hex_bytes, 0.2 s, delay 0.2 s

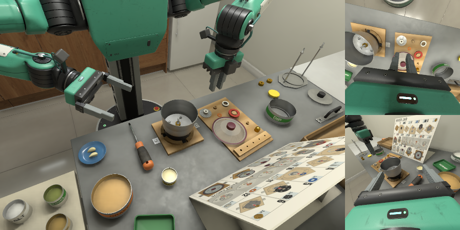R -125 368 381, 94 26 -23, -23 0 -97, 110. L 170 401 506, 0 100 0, 89 0 46, 20. Base. Camera 550, 4 74 67, 100 -6 0

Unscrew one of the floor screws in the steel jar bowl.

8008008008008008000007AB5CC8048088017FFE38800800800
